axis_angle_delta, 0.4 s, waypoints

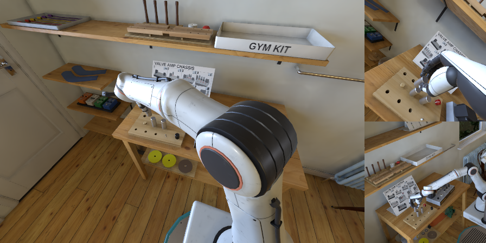R 497 549 171, 12 5 -99, 96 24 12, 19, tips 22 48 176, 34 89 178, 9 89 178, -14 58 82, -31 59 74. Base. Head 19 47. Camera 16 185 680, 64 22 -73, 32 -95 0

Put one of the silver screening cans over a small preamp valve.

position: 0.7 -9.5 2.9; rotation: 0.51 -0.85 0.14 4.0; gripper: 0.3; thumb: 0.3 3.4 -1.4; index: -0.2 -1.6 -0.6; middle: -0.1 -1.7 -0.8; ring: -0.1 0.2 -0.2; little: 0.0 0.1 -0.2
base: 0.0 0.0 0.0
head: -0.1 0.0
